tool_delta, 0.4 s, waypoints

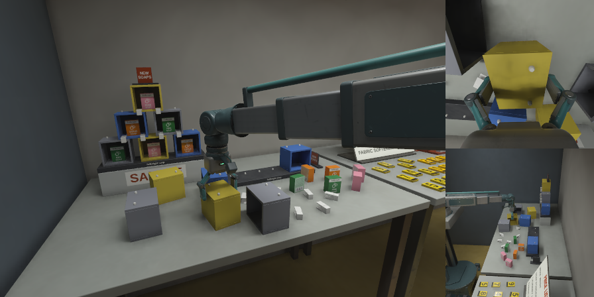R -24 317 596, 0 100 0, -89 0 -45, 93. Base. Camera 400, -1 27 96, 100 4 0

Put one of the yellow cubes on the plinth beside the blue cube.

R500500500500500500486 B500500500
